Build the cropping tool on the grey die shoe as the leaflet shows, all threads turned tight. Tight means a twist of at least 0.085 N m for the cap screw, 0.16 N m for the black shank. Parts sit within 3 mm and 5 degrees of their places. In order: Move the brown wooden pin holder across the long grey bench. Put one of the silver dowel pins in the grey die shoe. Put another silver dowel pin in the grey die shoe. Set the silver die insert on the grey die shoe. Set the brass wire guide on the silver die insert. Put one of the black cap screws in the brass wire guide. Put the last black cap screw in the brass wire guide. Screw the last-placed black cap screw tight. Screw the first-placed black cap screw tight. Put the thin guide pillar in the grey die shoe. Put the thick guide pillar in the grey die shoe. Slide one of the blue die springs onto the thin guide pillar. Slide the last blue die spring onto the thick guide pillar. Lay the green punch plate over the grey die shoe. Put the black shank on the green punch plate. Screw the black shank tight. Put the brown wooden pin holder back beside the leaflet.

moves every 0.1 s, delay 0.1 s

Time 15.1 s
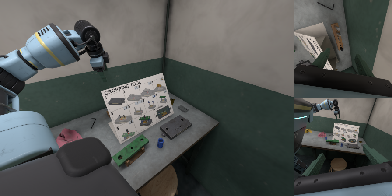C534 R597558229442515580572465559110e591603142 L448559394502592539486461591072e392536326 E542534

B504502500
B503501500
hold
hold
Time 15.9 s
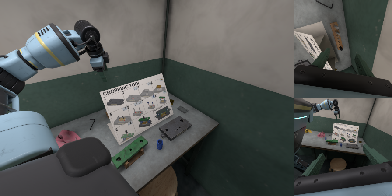C534 R597558229442515580572465559110e591603142 L448558394501592539486461591072e392536326 E542534

hold
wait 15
L499502500498508502500
L499503500497516504500
L499504500496521506500
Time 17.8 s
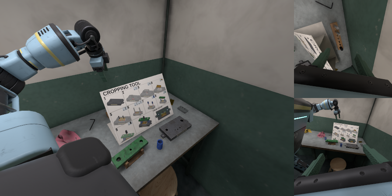C534 R597558229442515580573465559110e591603142 L447559394502592538491462592072e392536326 E542534

L498505500495524507500
L497506499495528507500
L496507499495531508500
L496507499494533509500
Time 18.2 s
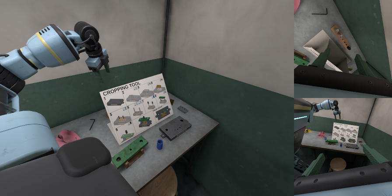C534 R597558229442515580573465559110e591603142 L447561394505595530528469591072e392536326 E542534

L496507500494534509500
L496507500495533508500
L495508500495533508500
L495509500495533508500
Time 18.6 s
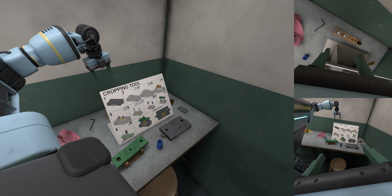C534 R597558229442515580573465559110e591603142 L445564394505598519576484563072e394532327 E542534

L495509501495534508500
L495509501496534507500e505499504
L494510501497534507500
L493512502497534506500
